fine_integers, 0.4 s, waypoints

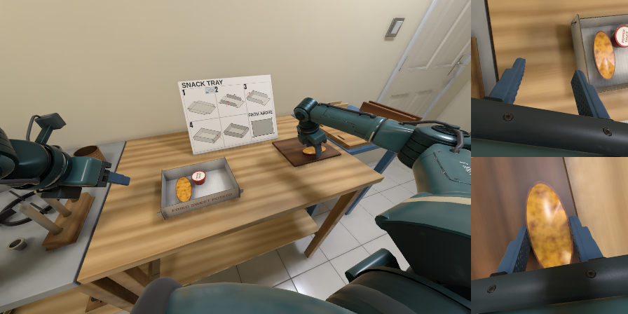R 477 -544 33, -5 -47 -88, -99 11 0, 49. L 461 142 144, 53 -22 -82, -39 -92 0, 60. Base. Camera 109 -33 418, 72 -30 -62, -39 -92 0
47658,-54367,3319,18289,-20425,4557,4883,46075,14206,14412,28340,-5803,8890,5952,0,0,0

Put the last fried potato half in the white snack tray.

47664,-52924,9298,18301,-20437,4573,4378,46067,14187,14387,28374,-5751,8871,5952,-30,34,1
